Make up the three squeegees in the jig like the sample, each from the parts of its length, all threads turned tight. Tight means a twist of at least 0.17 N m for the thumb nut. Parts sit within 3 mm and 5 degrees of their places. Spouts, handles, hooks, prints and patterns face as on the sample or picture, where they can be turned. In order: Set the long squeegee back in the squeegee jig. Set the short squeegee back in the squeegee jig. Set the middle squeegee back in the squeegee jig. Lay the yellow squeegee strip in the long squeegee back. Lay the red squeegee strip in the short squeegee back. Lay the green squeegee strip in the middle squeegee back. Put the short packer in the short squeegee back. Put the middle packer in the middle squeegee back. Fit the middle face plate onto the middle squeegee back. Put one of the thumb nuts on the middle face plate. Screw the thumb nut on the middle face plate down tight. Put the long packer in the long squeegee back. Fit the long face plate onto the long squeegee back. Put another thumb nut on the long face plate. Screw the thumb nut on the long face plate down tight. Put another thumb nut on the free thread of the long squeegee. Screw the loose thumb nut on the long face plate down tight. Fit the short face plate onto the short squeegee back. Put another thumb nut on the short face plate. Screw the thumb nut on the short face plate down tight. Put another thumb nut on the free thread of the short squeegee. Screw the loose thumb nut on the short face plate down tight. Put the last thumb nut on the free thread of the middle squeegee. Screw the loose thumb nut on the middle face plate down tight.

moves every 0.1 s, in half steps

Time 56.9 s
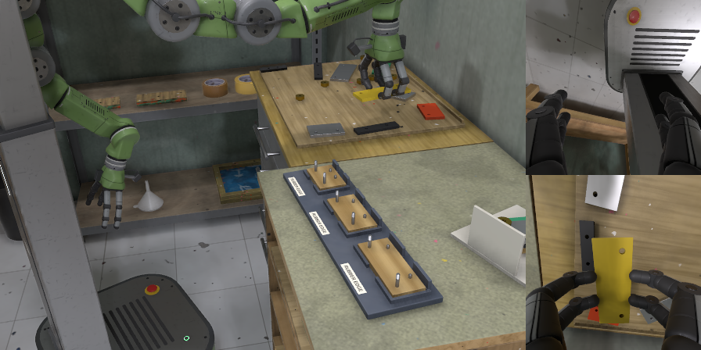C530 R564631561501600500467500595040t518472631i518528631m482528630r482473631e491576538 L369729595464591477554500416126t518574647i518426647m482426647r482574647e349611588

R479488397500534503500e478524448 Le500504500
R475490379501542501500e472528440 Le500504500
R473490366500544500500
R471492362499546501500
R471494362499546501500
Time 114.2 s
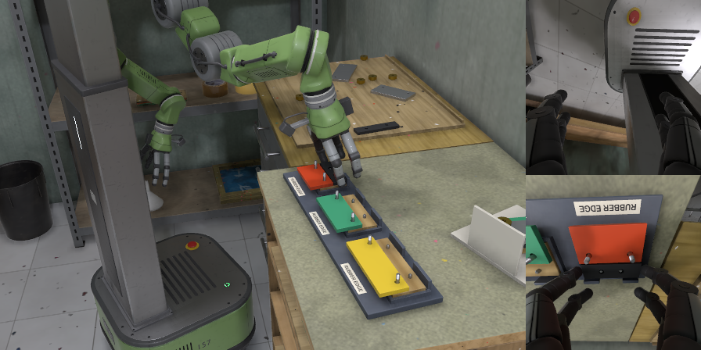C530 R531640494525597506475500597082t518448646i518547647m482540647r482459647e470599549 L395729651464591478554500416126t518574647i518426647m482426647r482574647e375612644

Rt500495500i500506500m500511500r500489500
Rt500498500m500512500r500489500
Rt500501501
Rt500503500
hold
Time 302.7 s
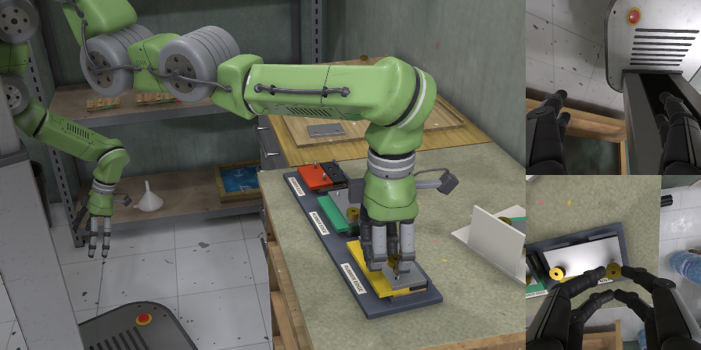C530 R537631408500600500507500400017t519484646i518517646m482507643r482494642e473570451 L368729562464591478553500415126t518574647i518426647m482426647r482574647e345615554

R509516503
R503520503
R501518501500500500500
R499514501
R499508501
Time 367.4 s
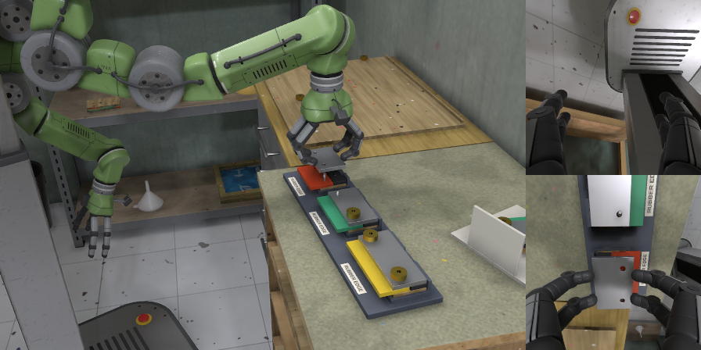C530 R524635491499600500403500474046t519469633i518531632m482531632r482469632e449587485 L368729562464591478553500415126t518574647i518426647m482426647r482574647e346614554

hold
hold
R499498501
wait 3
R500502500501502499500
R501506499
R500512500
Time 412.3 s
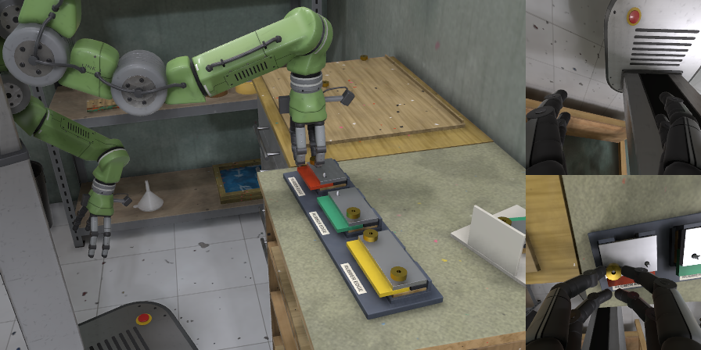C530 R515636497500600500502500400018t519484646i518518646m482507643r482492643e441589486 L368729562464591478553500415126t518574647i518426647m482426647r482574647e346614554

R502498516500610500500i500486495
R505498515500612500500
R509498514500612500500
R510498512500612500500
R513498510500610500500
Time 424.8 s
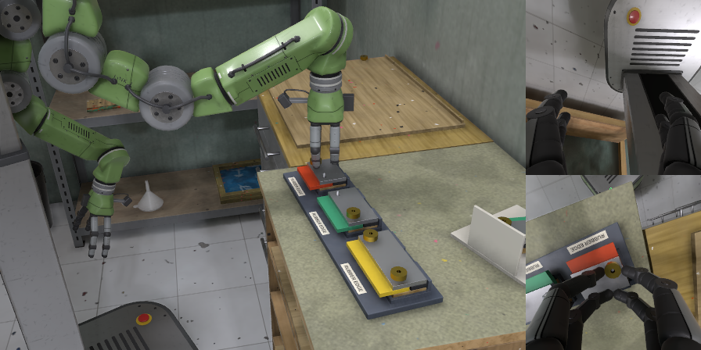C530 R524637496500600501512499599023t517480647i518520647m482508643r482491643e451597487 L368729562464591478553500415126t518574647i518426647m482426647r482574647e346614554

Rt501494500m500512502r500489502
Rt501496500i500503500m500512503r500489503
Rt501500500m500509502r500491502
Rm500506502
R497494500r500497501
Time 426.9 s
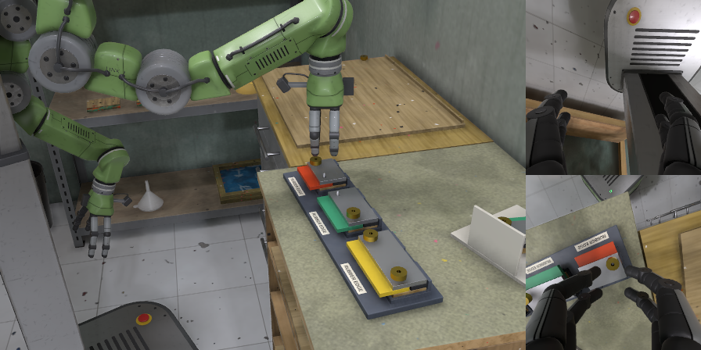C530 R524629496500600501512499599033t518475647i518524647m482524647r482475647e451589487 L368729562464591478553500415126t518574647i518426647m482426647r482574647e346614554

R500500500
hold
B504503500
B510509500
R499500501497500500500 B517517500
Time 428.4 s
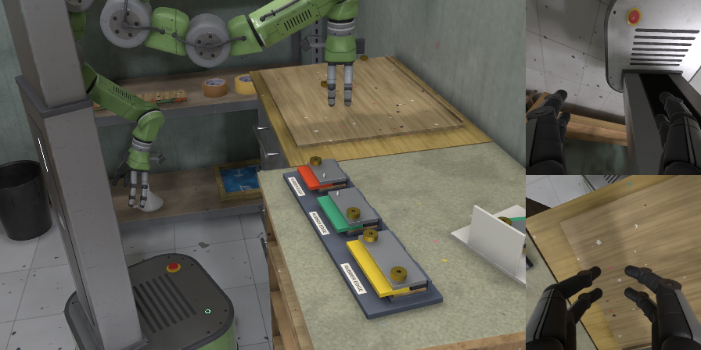C530 R539629559500600499512501599033t518475647i518524647m482524647r482475647e465589546 L384729626464591478553500415126t518574647i518426647m482426647r482574647e360614614

B548547499
B545544499
B541540500
B535535500
B529529500
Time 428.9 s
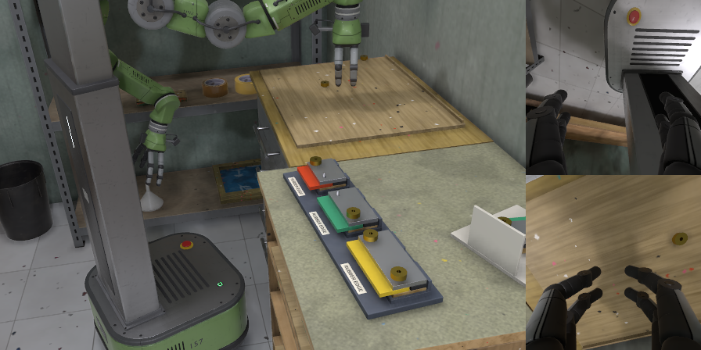C530 R546629589500600499513501599033t518475647i518524647m482524647r482475647e472589577 L391730655464591478553500415126t518574647i518426647m482426647r482574647e368614645

B523523499
B517516500
B509509500
hold
hold
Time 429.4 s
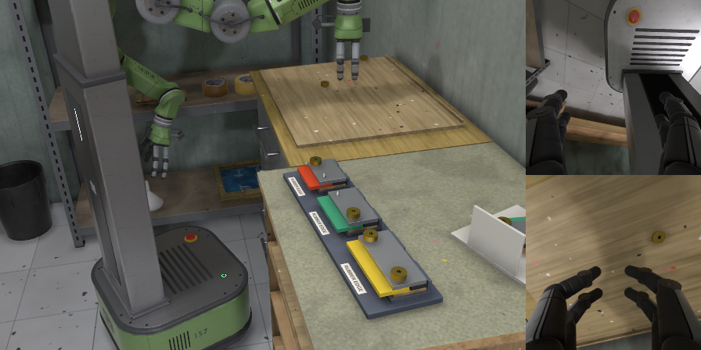C530 R548629597500600499513501599033t518475647i518524647m482524647r482475647e475589587 L393729663464591478553500415126t518574647i518426647m482426647r482574647e370614655

hold
hold
hold
hold
hold
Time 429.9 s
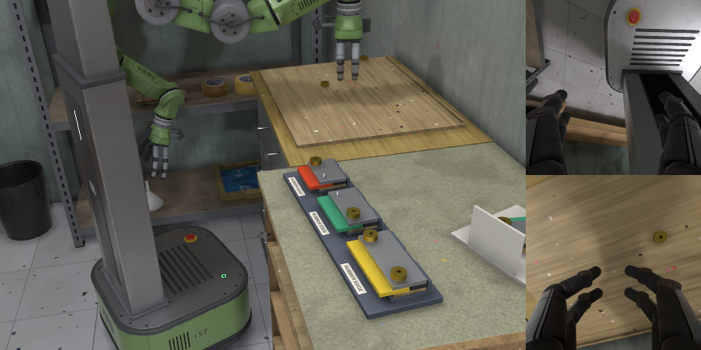C530 R548629596500600499513501599033t518475647i518524647m482524647r482475647e475589587 L393729663464591478553500415126t518574647i518426647m482426647r482574647e370614655

hold
hold
R499498504500496500500
R503496514500490500500
R509494537500476500500e509482511 Le500500500
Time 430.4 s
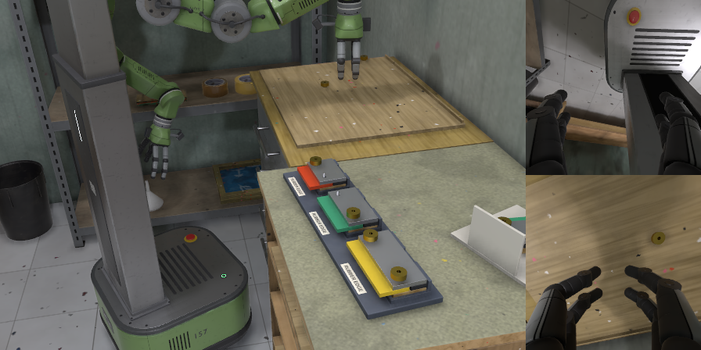C530 R549628598500600499508501600033t518475647i518524647m482524647r482475647e475589587 L393729663464591478553500415126t518574647i518426647m482426647r482574647e370614655

R516492562500460500500
R522490593501438499500
R528490615501422499500
R533492631501414499500
R534496638501408499500
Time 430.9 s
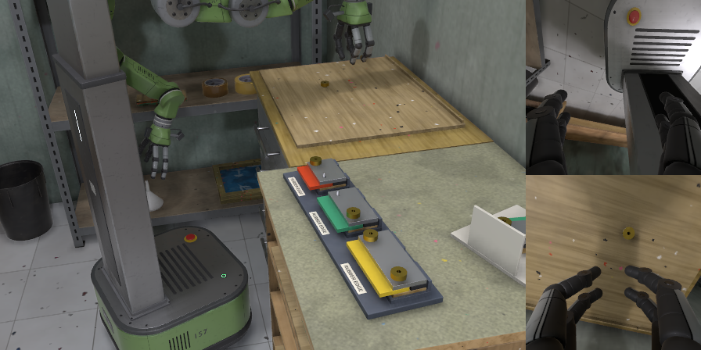C530 R555627621500600499455501589033t518475647i518524647m482524647r482475647e484583597 L393729663464591478553500415126t518574647i518426647m482426647r482574647e370614655

R534502641501406499500
R533508639501406499500
R533514636503410500500
R531518629503412500500
R528520615503422497500
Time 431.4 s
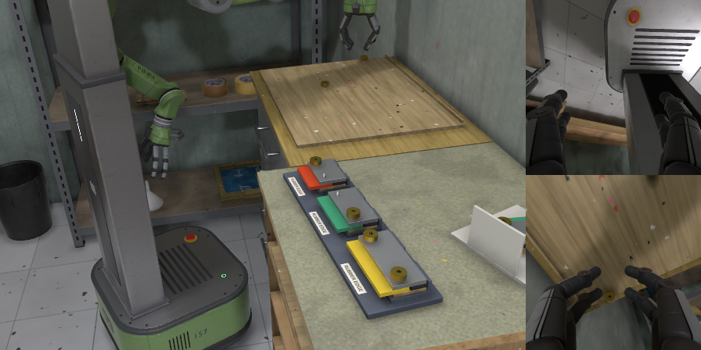C530 R565630660499600499402499521033t518475647i518524647m482524647r482475647e500573616 L393729663464591478553500415126t518574647i518426647m482426647r482574647e370614655

R525518598503434497500
R519514573503450497500
R513510551503464497500
R508508527503480497500
R505502513501490499500
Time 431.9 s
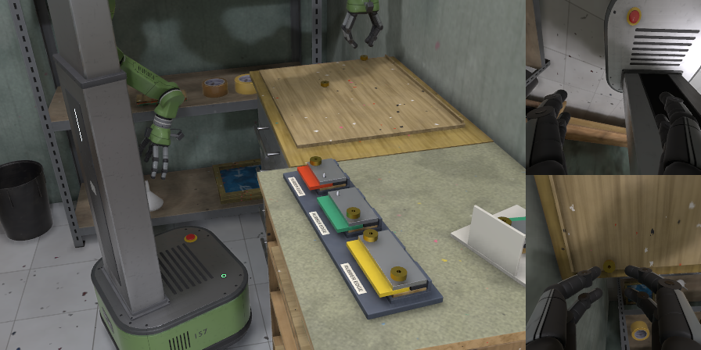C530 R569634675500600500401500487033t518475647i518524647m482524647r482475647e507565628 L393729663464591478553500415126t518574647i518426647m482426647r482574647e370614655

hold
R499498499
hold
hold
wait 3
R497498497
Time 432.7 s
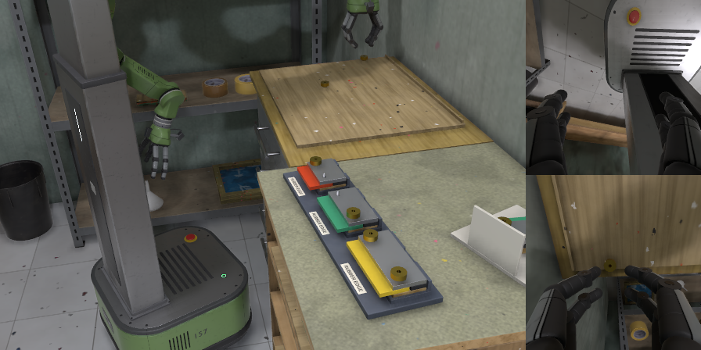C530 R569634675500600500401500486033t518475647i518524647m482524647r482475647e507564629 L393729663464591478553500415126t518574647i518426647m482426647r482574647e370614655

hold
hold
R501502501
R504508504
R504514504
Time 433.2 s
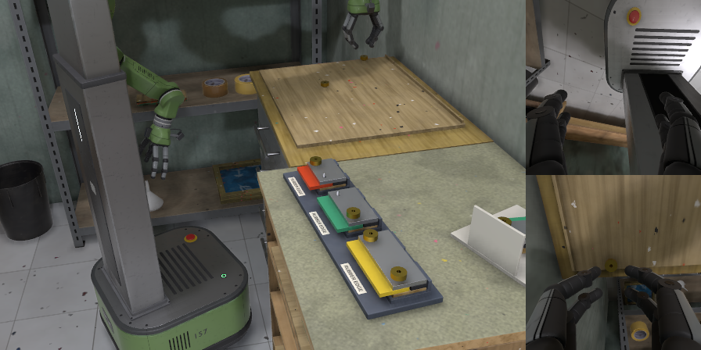C530 R570635676500600500401500486033t518475647i518524647m482524647r482475647e508564629 L393729663464591478553500415126t518574647i518426647m482426647r482574647e370614655

R502520504
R500524503
R500526500
R499526499
R499524499
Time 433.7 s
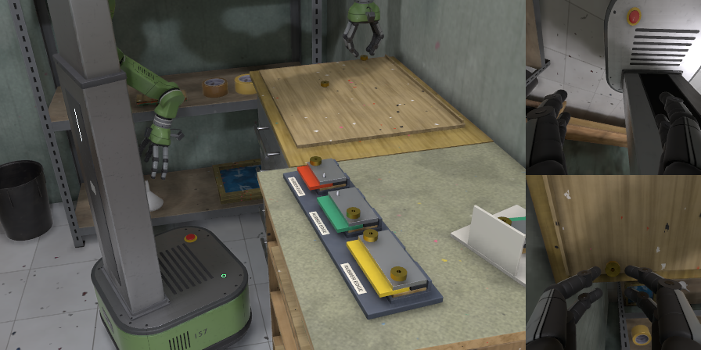C530 R570642676500600500401500486033t518475647i518524647m482524647r482475647e510564630 L393729663464591478553500415126t518574647i518426647m482426647r482574647e370614655

R499518499
R499510499
hold
R499500499
hold
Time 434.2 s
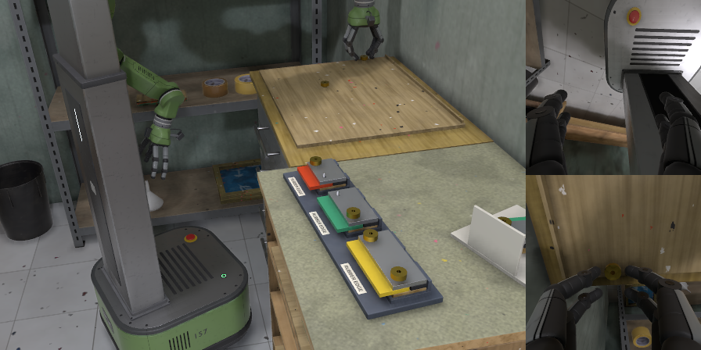C530 R570644676500600500401500486033t518475647i518524647m482524647r482475647e510564631 L393729663464591478553500415126t518574647i518426647m482426647r482574647e370614655

hold
R497500497t500503500i500497500m500497500r500503500
Rt500509500i500491500m500491500r500509500
Rt500512500i500488500m500488500r500512500
Rt500503499i500495499m500495499r500505499
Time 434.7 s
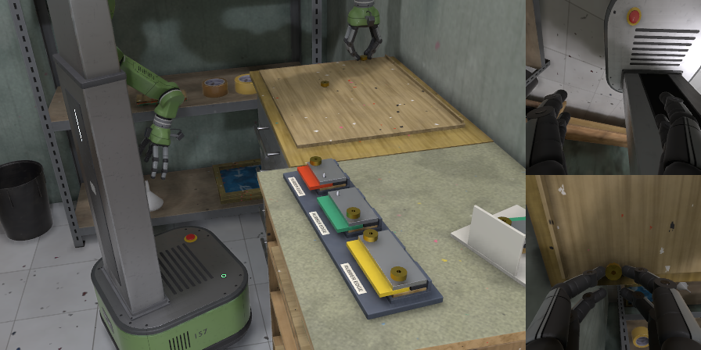C530 R570644676500600500401500486019t518483647i518519647m482516647r482483647e510564631 L393729663464591478553500415126t518574647i518426647m482426647r482574647e370614655

Rt500506498i500490497m500491497r500509497
Rt500508496i500485494m500489495r500511495
R500498497i500487495
R499488499t500510496i500486495m500492497r500508497
R499474499e496508496
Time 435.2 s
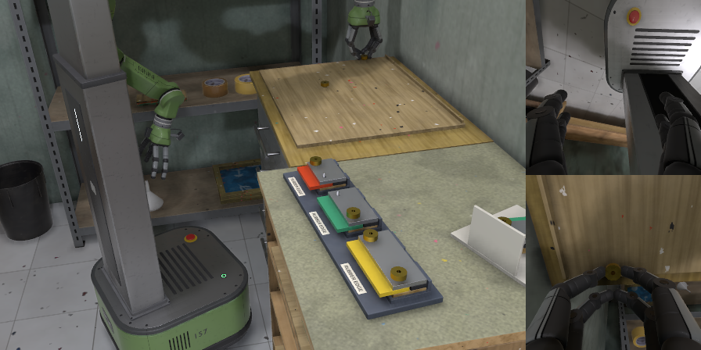C530 R570644676500600500401500486017t518483646i518517646m482506643r482493643e510564631 L393729663464591478553500415126t518574647i518426647m482426647r482574647e370614655

R499458499r500503499e494510494
R496450496501500501500
R494448489
R492454479500502500500
R489466454500506500500
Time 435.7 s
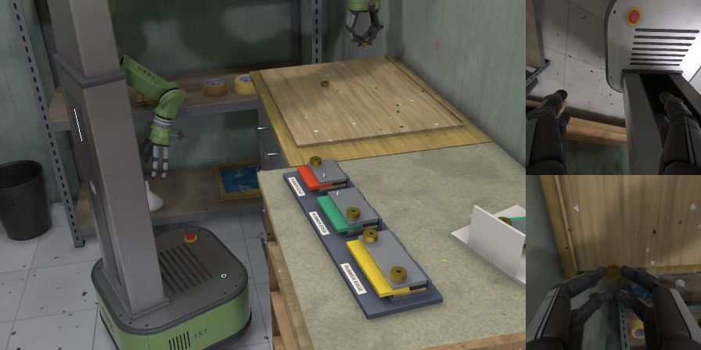C530 R570631674501600501401501487017t518483646i518517646m482506643r482493643e508567628 L393729663464591478553500415126t518574647i518426647m482426647r482574647e370614655

R483478425500510500500
R475488393499514501500
R470490372499516501500
R467490361499518501500e450532419 Le500500503
R466490357499520501500
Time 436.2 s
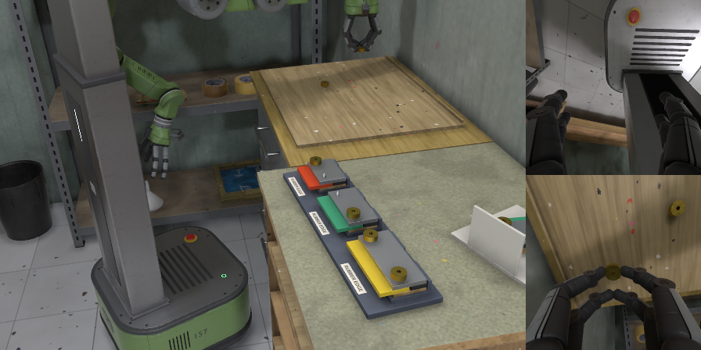C530 R563628644501600501400501500017t518483646i518517646m482506643r482493643e497578610 L393729663464591478553500415126t518574647i518426647m482426647r482574647e370614655

R465492354499520501500
R468494354497520503500
R467494355497518503500
R467494355497518503500
R465496354499520501500
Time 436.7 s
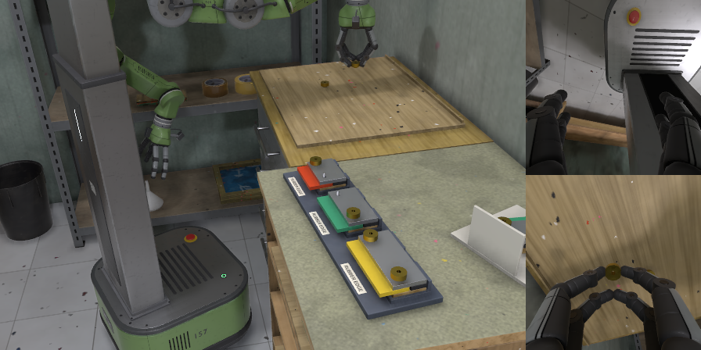C530 R555626607501600501402501517017t518483646i518517646m482506643r482493643e482582592 L393729663464591478553500415126t518574647i518426647m482426647r482574647e370614655

R467498355499520501500
R465500354499520501500
R467500352497520503500
R467502352497518503500
R467502355497518500500e485510466 Le500500500
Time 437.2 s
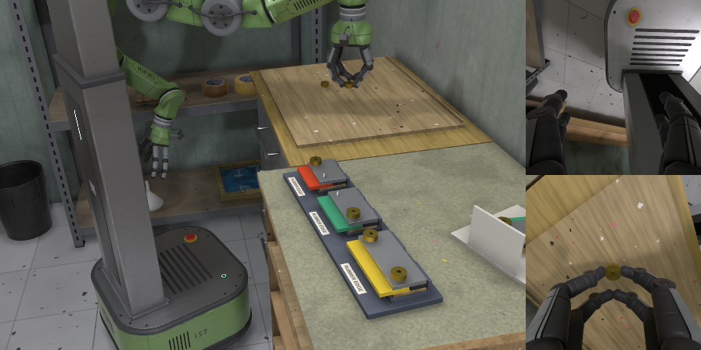C530 R546626570500600501406500534017t518483646i518517646m482506643r482493643e473583581 L393729663464591478553500415126t518574647i518426647m482426647r482574647e370614655

R467504355497520500500
R465506354499520501500
R467506352499520501500
R467508352497520500500
R467508355497520500500
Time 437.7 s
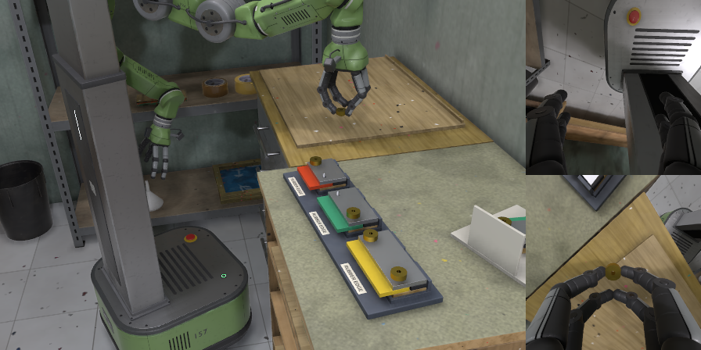C530 R538627533501600501413500550017t518483646i518517646m482506643r482493643e472584571 L393729663464591478553500415126t518574647i518426647m482426647r482574647e370614655

R467510355499518501500
R466510357497518503500
R467510364497518500500
R470508378497516500500
R475506396497514500500
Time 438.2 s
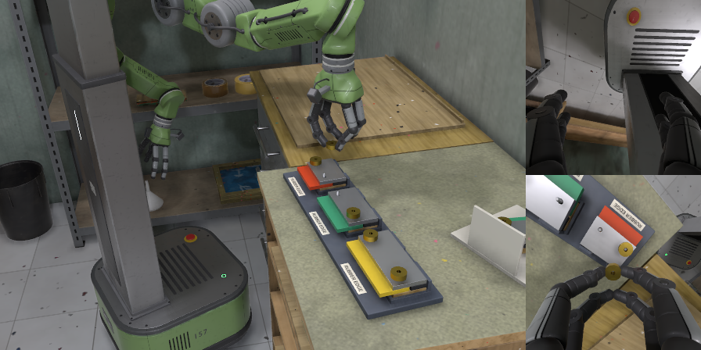C530 R530630499500600502422499562017t518483646i518517646m482506643r482493643e477582555 L393729663464591478553500415126t518574647i518426647m482426647r482574647e370614655

R481504421497510500500
R486502445497508500500
R492500470
R497500486
hold
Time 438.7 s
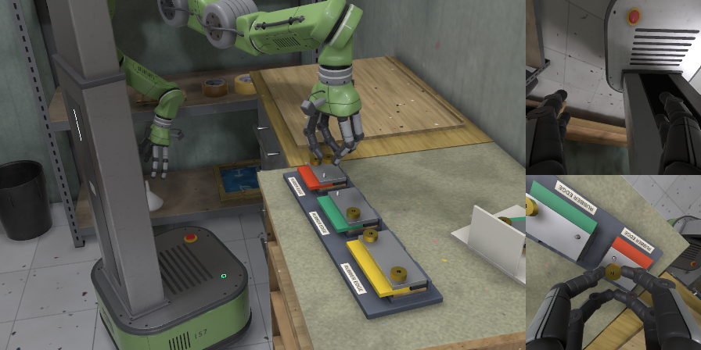C530 R528630489500600501425499566017t518483646i518517646m482506643r482493643e479580547 L393729663464591478553500415126t518574647i518426647m482426647r482574647e370614655

hold
R499498501
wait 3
R499498504
Re497496503
hold
hold
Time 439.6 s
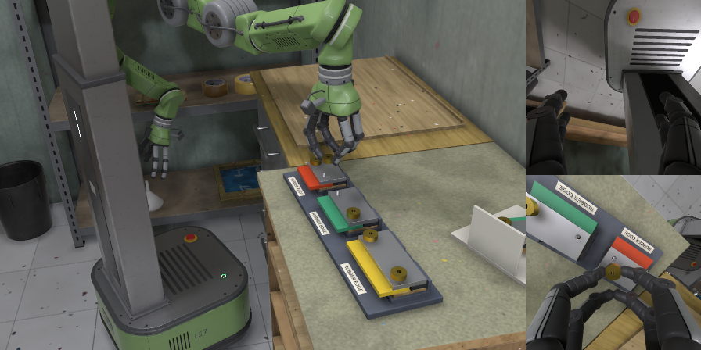C530 R528630489500600500425500566017t518483646i518517646m482506643r482493643e479579547 L393729663464591478553500415126t518574647i518426647m482426647r482574647e371614655

hold
hold
R494500497500502500500
R490506493
R488512492
R490516493499500499500
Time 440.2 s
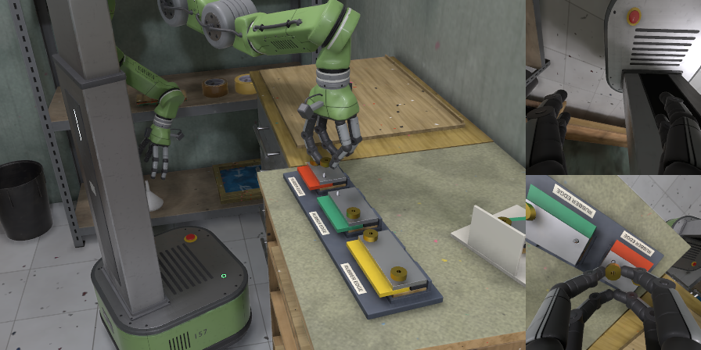C530 R526632488500600501425499567017t518483646i518517646m482506643r482493643e478580547 L393729663464591478553500415126t518574647i518426647m482426647r482574647e371614655

R494516497
R496518502
R499514501
R499510501
hold
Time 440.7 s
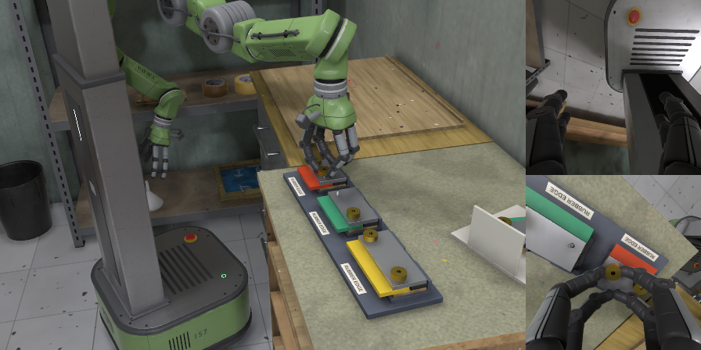C530 R526636487500600500425500567017t518484646i518517646m482506643r482493643e477583547 L393729663464591478553500415126t518574647i518426647m482426647r482574647e371614655

hold
hold
R500498500500516500500
R503498497500534500500
R506498494500556500500
